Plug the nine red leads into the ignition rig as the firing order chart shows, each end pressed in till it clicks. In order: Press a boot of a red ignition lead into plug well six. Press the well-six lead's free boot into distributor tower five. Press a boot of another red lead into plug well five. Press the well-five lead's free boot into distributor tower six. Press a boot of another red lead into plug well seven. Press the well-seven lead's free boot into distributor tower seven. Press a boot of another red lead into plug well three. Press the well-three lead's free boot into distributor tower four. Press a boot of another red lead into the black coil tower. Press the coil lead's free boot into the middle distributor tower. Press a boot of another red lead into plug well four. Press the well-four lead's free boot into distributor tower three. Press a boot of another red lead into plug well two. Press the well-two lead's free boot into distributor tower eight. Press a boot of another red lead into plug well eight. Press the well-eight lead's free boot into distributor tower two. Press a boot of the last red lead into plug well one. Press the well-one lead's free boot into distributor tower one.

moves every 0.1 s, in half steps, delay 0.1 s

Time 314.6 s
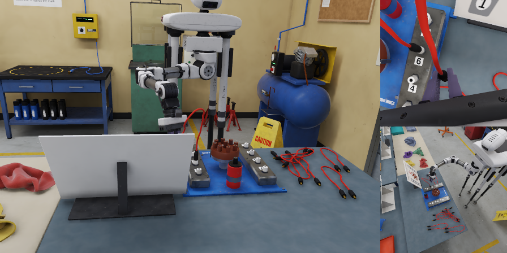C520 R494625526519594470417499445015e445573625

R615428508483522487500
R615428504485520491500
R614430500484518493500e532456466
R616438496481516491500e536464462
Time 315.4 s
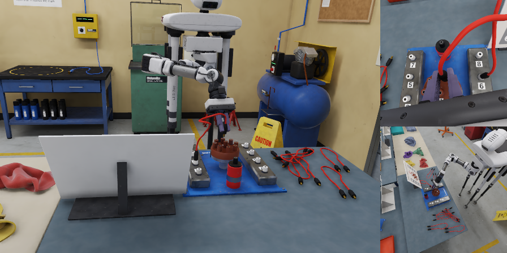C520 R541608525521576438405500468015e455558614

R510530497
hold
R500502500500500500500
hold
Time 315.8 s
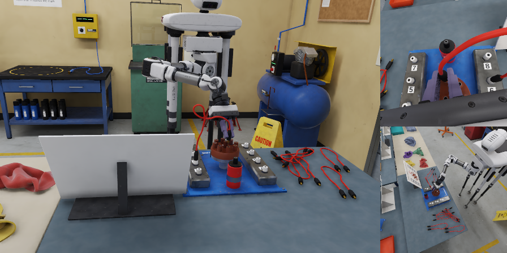C520 R542611525521574437405500468015e455561613

R498500500
hold
hold
hold
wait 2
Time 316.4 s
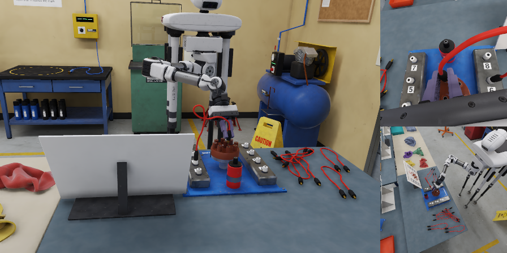C520 R542612525521574437405500468015e455561613

R502508498498500500500
R504518496496500498500
R504522496
R500518498
R500518500
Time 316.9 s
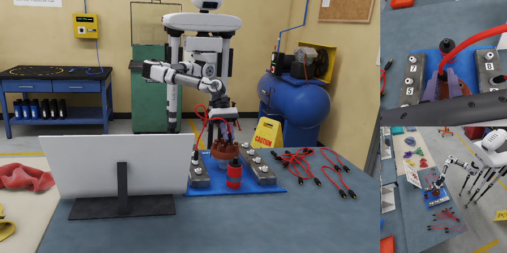C520 R543614524522573435405500468015e455564613

R500524500
R500528498
R500532496e504512496
R502528496
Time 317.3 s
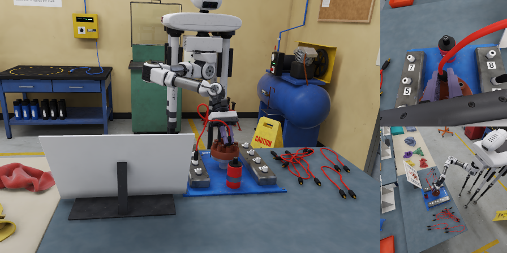C520 R543618524522573435405500468015e455567612

R500522496
R500508498
R500498500
R500496500
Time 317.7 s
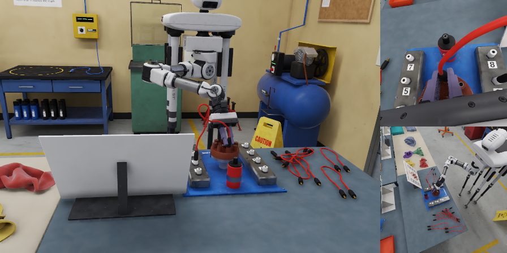C520 R542619524522573435405500468015e455567612

hold
hold
R500496500500500500510
hold
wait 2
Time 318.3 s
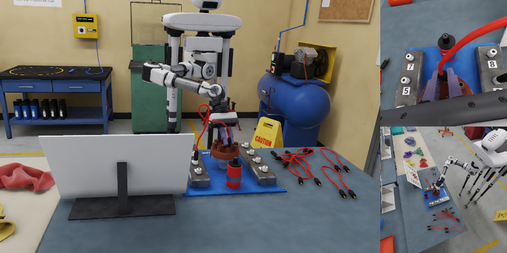C520 R543619524522573436405500468015e455566612

hold
hold
R495492508
R490474525
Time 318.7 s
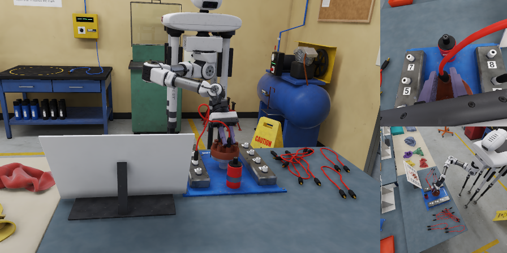C520 R543618524522573435405500468025e455566612

R485448541506500502500e482454525
R479424553520502507500
R480406555531502512500
R481396551539500513500
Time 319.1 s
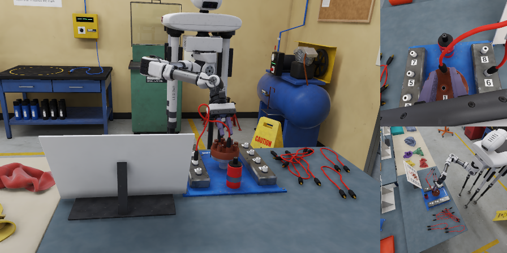C520 R539609531520577440405500469025e452557617

R485394543541500513500e528418500
R488394537539500511500e536432492
R492406533535498512500e531468482
R494422526529498508500e527486480
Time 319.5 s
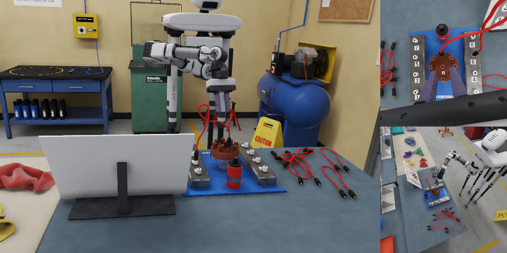C520 R536584542512593465405500469025e458540616

R495450518518500507500
R497476508508500503500
hold
hold
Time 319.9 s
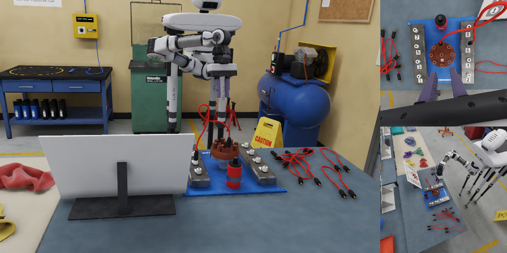C520 R535576545508596475405500468025e461538615

hold
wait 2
R502500500
hold
hold
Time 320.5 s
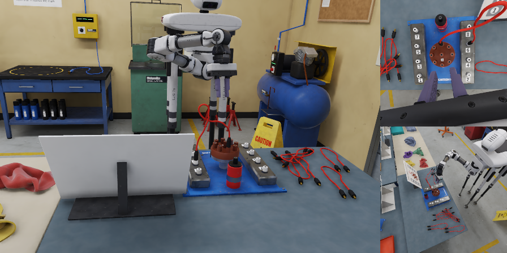C520 R535576545508597475405500468025e461538615

hold
B501502500
B506509500
B512519500
B518528500
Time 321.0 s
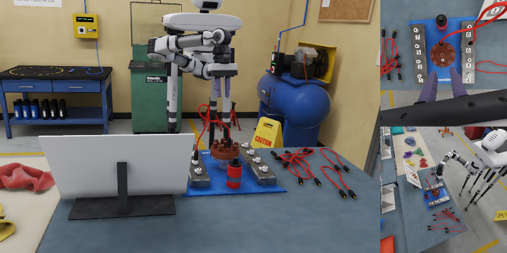C520 R537575544509596475405500468025e465538613

R504504498 B522533500
B524536500
B523535500
B521531500
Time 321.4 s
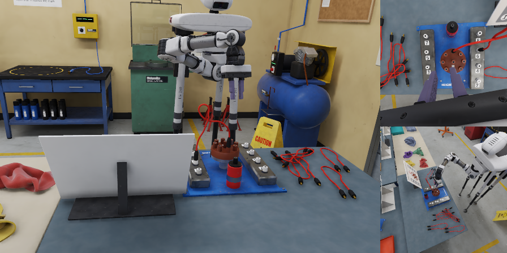C520 R550576538509597475405500468025e476538607

B516524500
B510515500
hold
hold
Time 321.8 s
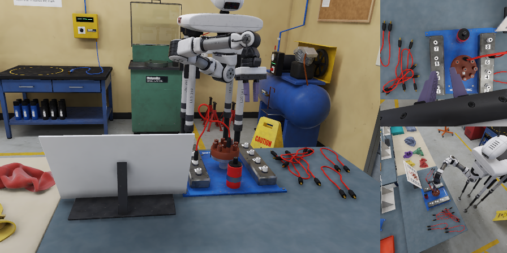C520 R562576532508597475405500468025e488538602

hold
hold
hold
hold
